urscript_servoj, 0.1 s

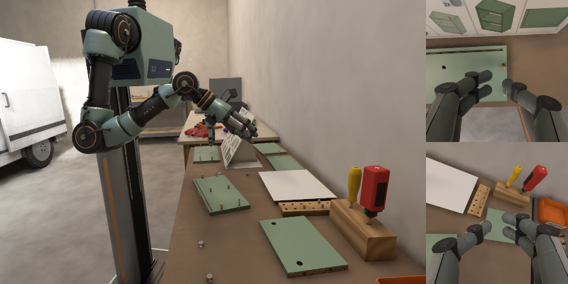R joints -12 15 136 15 -74 67, 482 -240 285, 73 12 -67, 44 -83 33, 14, tips 0 -16 145, 12 15 146, -12 15 147. L joints -38 41 130 31 -85 123, 236 331 111, 0 0 -100, 15 -99 0, 13, tips 0 16 145, 12 -15 147, -12 -14 146. Torso joints 818. Base. Camera 533 -950 458, -21 94 -25, 98 21 -4
servoj([-0.2157, 0.2666, 2.3767, 0.2560, -1.2986, 1.1648]) # right
rq_move(227) # right
set_thumb([0.000, -0.016, 0.145]) # right
set_index([0.012, 0.015, 0.146]) # right
set_middle([-0.012, 0.015, 0.147]) # right
servoj([-0.6583, 0.7098, 2.2686, 0.5394, -1.4872, 2.1553]) # left
rq_move(228) # left
set_thumb([0.000, 0.016, 0.145]) # left
set_index([0.012, -0.015, 0.147]) # left
set_middle([-0.012, -0.014, 0.146]) # left
set_torso([0.818])
set_base([0.000, 0.000, 0.0000])

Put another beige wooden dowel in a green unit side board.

servoj([-0.2160, 0.2702, 2.3749, 0.2584, -1.2961, 1.1674]) # right
rq_move(226) # right
set_middle([-0.012, 0.014, 0.146]) # right
servoj([-0.6556, 0.7046, 2.2674, 0.5371, -1.4909, 2.1512]) # left
set_base([0.000, -0.001, -0.0020])
